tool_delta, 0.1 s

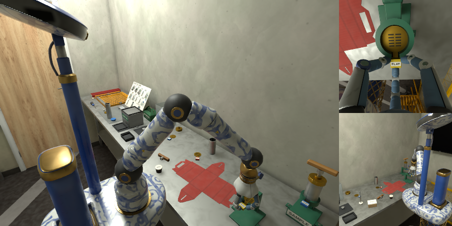R 292 669 543, 2 100 3, 5 3 -100, 23, tips 0 -20 146, 19 10 146, -15 9 146. Base. Camera 789, -1 40 92, 100 2 0

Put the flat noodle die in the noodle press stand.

R500500501500500500486t500501500i499500500m501500500 B500500500
